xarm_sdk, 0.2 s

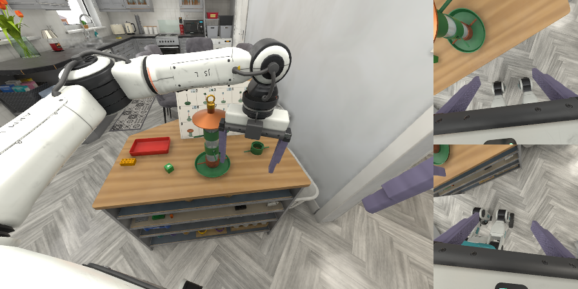R 326 -270 1012, -3 18 -98, -11 -98 -18, 128. L 440 14 946, 0 0 -100, 0 -100 0, 128. Head 16 42. Camera 150 23 1264, 72 20 -67, 27 -96 0
right.set_servo_cartesian([326.1, -270.3, 1011.6, -169.6, 2.6, -6.0])
right.set_gripper_position(850)
left.set_servo_cartesian([440.3, 14.3, 945.6, 180.0, 0.0, 0.0])
left.set_gripper_position(850)
head.move(15.6, 42.0)

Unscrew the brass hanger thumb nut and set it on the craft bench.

right.set_servo_cartesian([327.7, -244.0, 1011.1, -157.9, 7.2, -12.8])
left.set_servo_cartesian([440.2, 14.2, 945.5, 180.0, 0.0, 0.0])
